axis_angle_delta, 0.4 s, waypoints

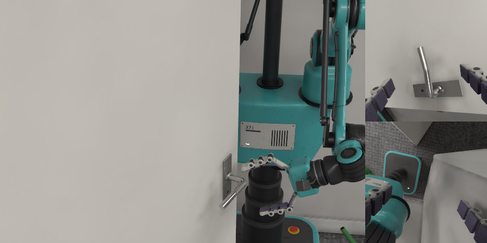R 246 -296 1236, 0 0 -100, 0 -100 0, 116. L 574 -34 1045, -1 -92 -39, -18 -39 90, 116. Camera 1736 -4 1983, -83 -14 -53, -15 99 -3

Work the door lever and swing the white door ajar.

right position: 0.0 0.0 0.0; rotation: -0.64 -0.76 -0.08 0.1
left position: 0.1 5.5 2.4; rotation: -0.69 0.72 0.07 0.4
